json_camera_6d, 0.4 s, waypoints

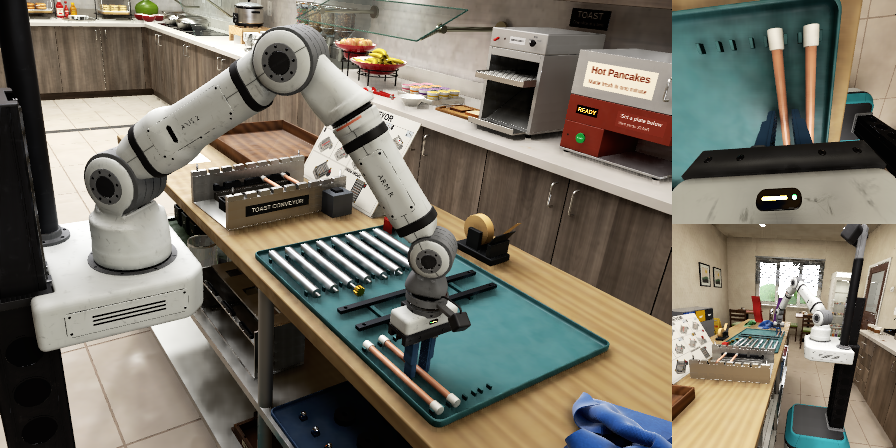R 142 249 1011, -6 92 40, -84 17 -51, 21. Base. Camera 635, 6 -92 -39
{"arm": {"position": [0.142, 0.249, 1.011], "rotation": [0.532, 0.364, -0.765, -0.845, 0.166, -0.508], "gripper": 0.021}, "base": [0.000, 0.000, 0.000]}

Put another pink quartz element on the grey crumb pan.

{"arm": {"position": [0.142, 0.249, 1.011], "rotation": [0.531, 0.363, -0.766, -0.845, 0.167, -0.507], "gripper": 0.017}, "base": [0.000, 0.000, 0.000]}
